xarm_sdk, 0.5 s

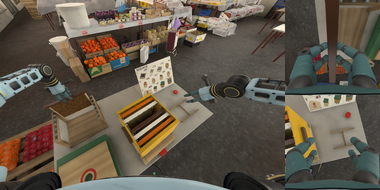R 490 -310 1078, 48 17 -86, 34 -94 0, 84, tips 19 -50 131, 19 50 131, -19 50 131, -19 -50 131. L 528 509 1013, 0 0 -100, -84 -55 0, 15, tips 18 15 130, 19 -16 130, -19 -16 131, -19 16 130. Base. Head 0 50. Camera 131 1 1520, 64 0 -77, 0 -100 0
right.set_servo_cartesian([490.4, -309.8, 1078.0, 179.8, -30.9, 20.2])
right.set_gripper_position(642)
right.move_thumb(18.8, -50.4, 130.8)
right.move_index(18.6, 50.2, 131.2)
right.move_middle(-18.6, 50.3, 131.2)
right.move_ring(-18.6, -50.4, 131.3)
left.set_servo_cartesian([528.2, 508.7, 1013.3, -179.8, 0.0, -56.8])
left.set_gripper_position(114)
left.move_thumb(18.5, 15.2, 129.7)
left.move_index(18.6, -16.1, 130.4)
left.move_middle(-18.6, -15.8, 130.5)
left.move_ring(-18.6, 15.5, 130.0)
base.move(0.0, 0.0, 0.0)
head.move(0.0, 50.0)

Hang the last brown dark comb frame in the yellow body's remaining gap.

right.set_servo_cartesian([490.6, -310.0, 1077.9, 179.9, -30.9, 20.2])
right.set_gripper_position(644)
right.move_thumb(18.8, -50.6, 130.8)
right.move_index(18.6, 50.5, 131.1)
right.move_middle(-18.6, 50.9, 130.5)
right.move_ring(-18.6, -51.1, 131.1)
left.set_servo_cartesian([527.9, 490.9, 1151.5, -180.1, 0.1, -56.8])
left.set_gripper_position(0)
left.move_thumb(18.5, -9.3, 116.4)
left.move_index(18.6, 22.0, 105.4)
left.move_middle(-18.6, 21.8, 106.0)
left.move_ring(-18.6, -19.9, 107.0)
base.move(0.1, -0.1, 0.0)
